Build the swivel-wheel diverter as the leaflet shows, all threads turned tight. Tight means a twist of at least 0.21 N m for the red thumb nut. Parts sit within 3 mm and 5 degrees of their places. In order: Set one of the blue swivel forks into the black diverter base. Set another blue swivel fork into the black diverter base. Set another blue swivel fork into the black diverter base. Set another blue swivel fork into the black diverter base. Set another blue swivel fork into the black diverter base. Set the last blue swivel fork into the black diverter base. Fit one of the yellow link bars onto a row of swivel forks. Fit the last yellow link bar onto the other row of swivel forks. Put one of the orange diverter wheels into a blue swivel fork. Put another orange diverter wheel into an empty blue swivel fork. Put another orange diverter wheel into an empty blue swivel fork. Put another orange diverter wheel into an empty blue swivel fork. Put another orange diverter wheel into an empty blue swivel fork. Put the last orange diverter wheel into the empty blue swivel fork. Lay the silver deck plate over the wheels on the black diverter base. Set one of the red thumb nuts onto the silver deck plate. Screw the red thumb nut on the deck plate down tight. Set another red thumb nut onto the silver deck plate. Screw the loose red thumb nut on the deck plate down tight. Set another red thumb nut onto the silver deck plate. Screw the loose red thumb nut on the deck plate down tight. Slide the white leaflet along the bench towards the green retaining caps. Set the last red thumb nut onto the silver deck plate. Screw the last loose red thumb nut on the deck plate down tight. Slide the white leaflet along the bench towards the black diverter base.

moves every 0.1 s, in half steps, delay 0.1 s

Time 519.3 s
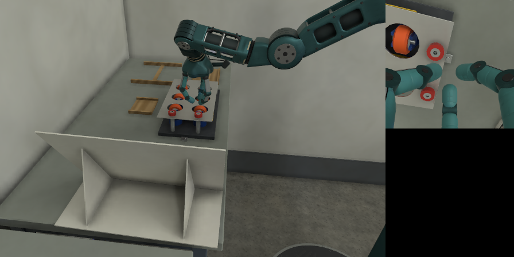C533 R506621471502600499463499407022t500480651i516509651m483510651e562569440

R496468462497462496500
R495468460495462497500
R493468461495462497500
R493468461497462496500
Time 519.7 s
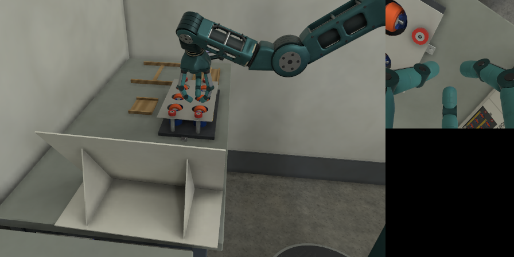C533 R505614462505600497490498400029t500477652i520511653m480512652e564571436

R495470460497464496500
R495470458496464499500
R495472458496462499500
R495472458497462496500
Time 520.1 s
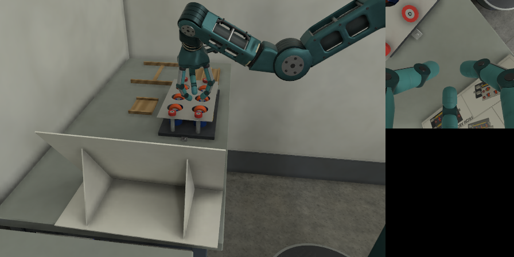C533 R504607454508600497517495402029t500477652i520511653m480512652e564572432

R494472454497462496500
R493470444495462497500
R491468437495464497500
R490468431497464496500
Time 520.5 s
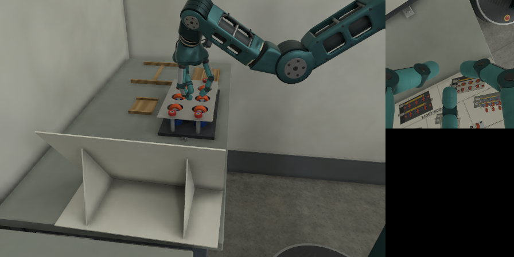C533 R503602444511599497544493411029t500477652i520511653m480512652e563572427

R492470428498462498500
R492472428496462499500
R492474428495462497500
R492476428495464497500
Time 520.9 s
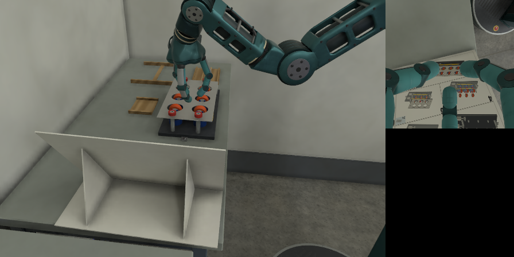C533 R501595429513599499567490426029t500477652i520511653m480512652e562570420

R489476427495464497500
R489476427497462496500
R491476426497462496500
R491476426496462499500
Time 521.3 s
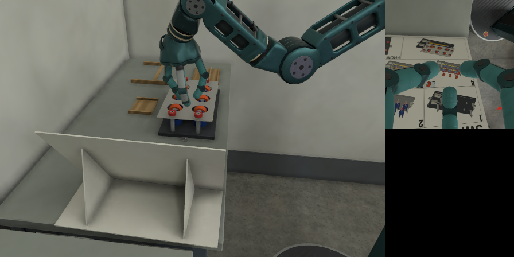C533 R499590414516599500584486447029t500477652i520511653m480512652e559566413

R492476428496464499500
R492476430495464497500
R491478435495466497500
R493482448498474498500
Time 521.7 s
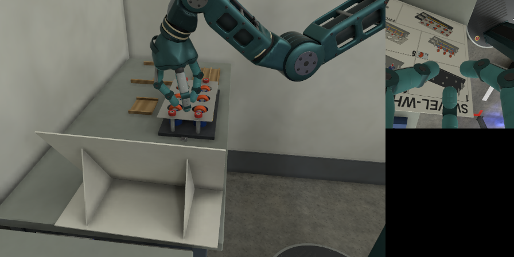C533 R497585398518598503595484472029t500477652i520511653m480512652e557560406

R496488464498482500500
R499494482
hold
R500500502500500500500
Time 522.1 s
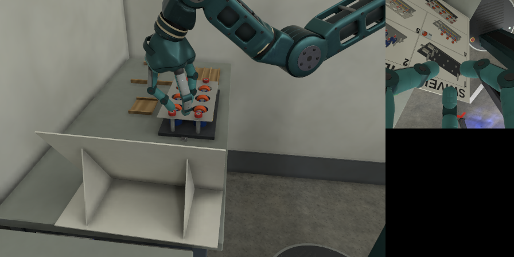C533 R496582390518598504598483486029t500477652i520511653m480512652e557557402

hold
B501500501
B506500505
B516500512
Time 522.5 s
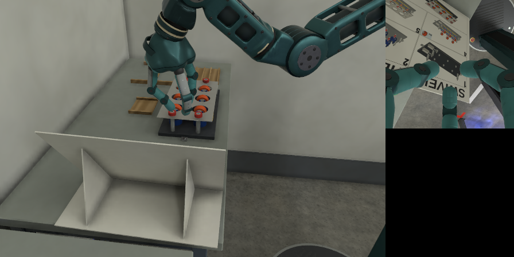C533 R496582390518598504598483487029t500477652i520511653m480512652e556557402

B528500519
B540500521
B550500527
R493502507 B557501535
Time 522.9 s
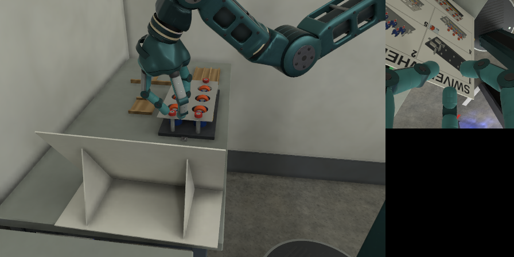C533 R492582386517598506598483494029t500477652i520511653m480512652e551557404

B562501542
R499500496 B566501546
B567501548
B566501550
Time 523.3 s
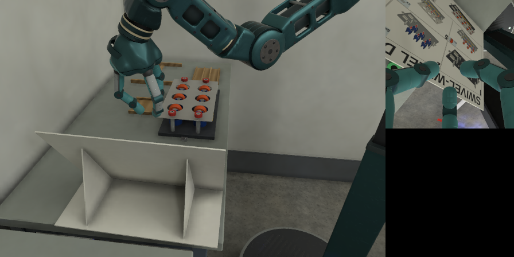C533 R478582387517598508598483507029t500477652i520511653m480512652e535557411

B563501549
B558501546
B551501542
B541500535
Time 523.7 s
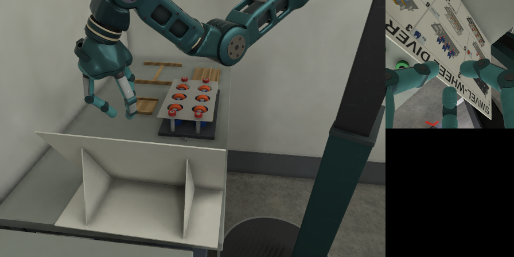C533 R464582384516598510596482521029t500477652i520511653m480512652e517557416

B531500526
B520499518
R506498501
R504498501
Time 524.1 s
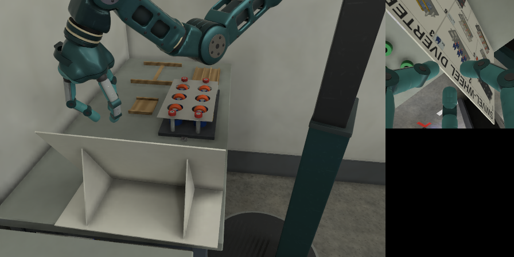C533 R457582381515598511594482528029t500477652i520511653m480512652e508556417

hold
hold
hold
hold
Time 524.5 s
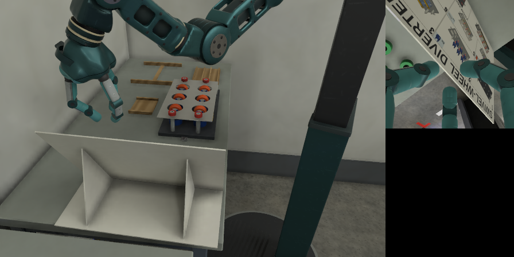C533 R458582381515598511594483528029t500477652i520511653m480512652e508557417

hold
hold
hold
R488512492 B500500500
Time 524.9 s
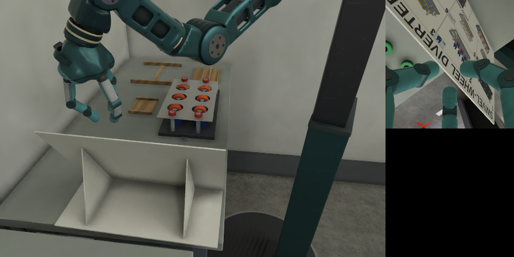C533 R458582381515598511594482529029t500477652i520511653m480512652e508557417

R473528484500498500500
R462544482500496500500
R465550484
R478544492
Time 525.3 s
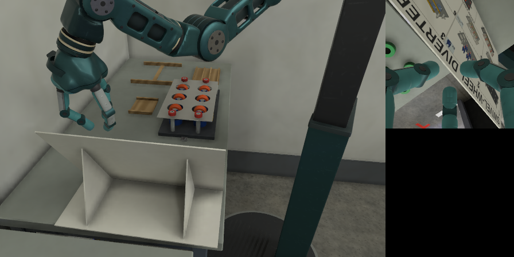C533 R453587378515598512594482530029t500477652i520511653m480512652e507554417

R494536501
R504532510
R504528513
R503522520
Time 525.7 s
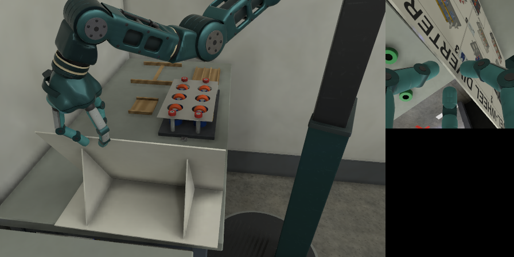C533 R451596378515598512594482530029t500477652i520511653m480512652e507555418

R502516522
R502508514
hold
hold
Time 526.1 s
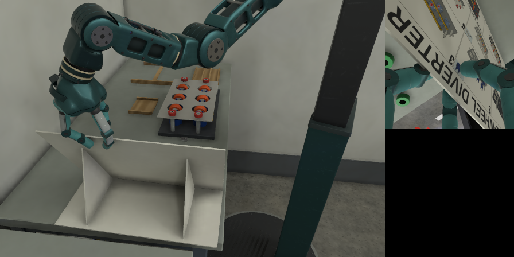C533 R451599381514598512594483530029t500477652i520511653m480512652e508560420

hold
Ri494497499
Ri492495497
Ri492495497
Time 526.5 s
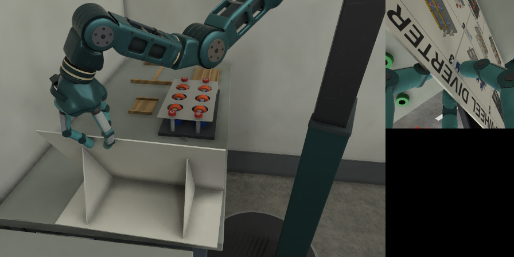C533 R452599381514598512594483530028t500477652i519511652m480512652e508560420

Ri492495497
Ri493496497
Ri493496497
Ri493496497
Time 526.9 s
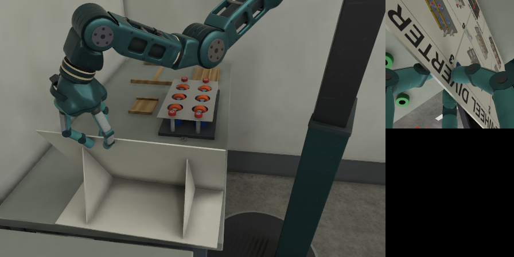C533 R451599381514598512594483530021t500477652i508505649m480512652e508560420

Ri493496497
Ri493496496
R500500500
hold
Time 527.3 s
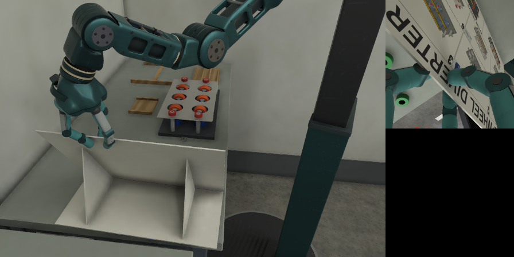C533 R451599381514598512594483530018t500476652i505503648m480512652e508560420

Ri495497497
hold
hold
R498500500
R498500498
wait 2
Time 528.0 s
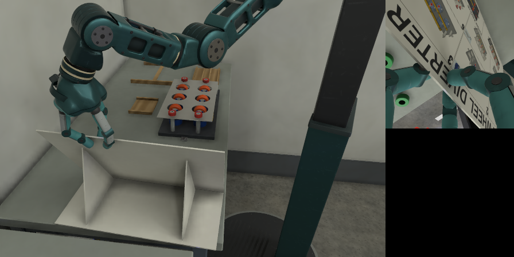C533 R451599381514598512594483530018t500476652i505503648m480512653e508560420

hold
R499496516500506500500
R496494535500514500500
R491496554500522500500
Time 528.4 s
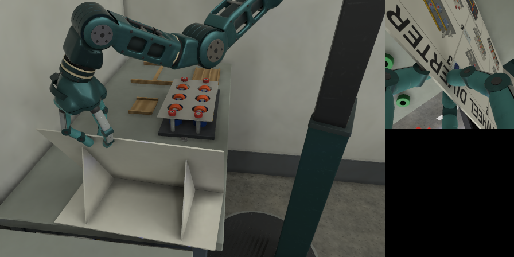C533 R451599383515598511594483528018t500476652i504503648m479512653e508560421

R491498566500526500500
R490498571500528500500
R488500571500528500500
R487500567500528500500
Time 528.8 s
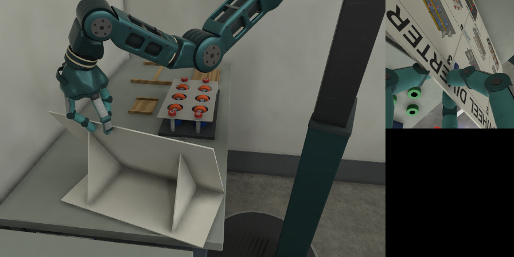C533 R449599396516598508598483510018t500476652i504502648m479512653e507565427

R485498567500530500500
R483498566500532500500
R481500566500534500500
R479498567500534500500
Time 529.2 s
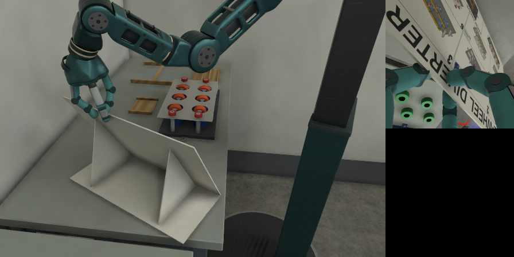C533 R446599410518598504598483488018t500476653i504502648m479512653e505568434

R479498567500534500500
R477498565500534500500
R474498563502534500500
R472500564502536500500
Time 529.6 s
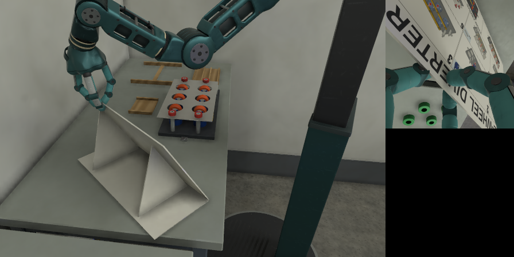C533 R441599424519598499592482464018t500476653i504502648m479512653e502568441

R470498562500536500500
R466498561500538502500
R463498557500538502500
R464498553500538502500
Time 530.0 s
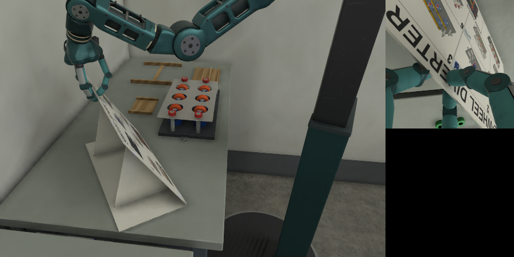C533 R434599437518598494579482441018t500476653i504502648m479512653e497565447

R468498548502538500500
R474498547502538500500
R476498549500538502500
R480498552500538502500
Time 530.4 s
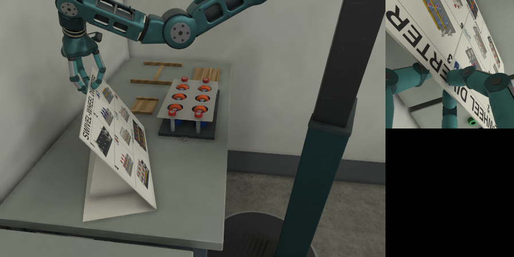C533 R428599447516598490560482422018t500476653i504502648m479512653e491558452

R485498553500538502500
R488500551500534502500
R491502544500530500500
R495502531502522500500
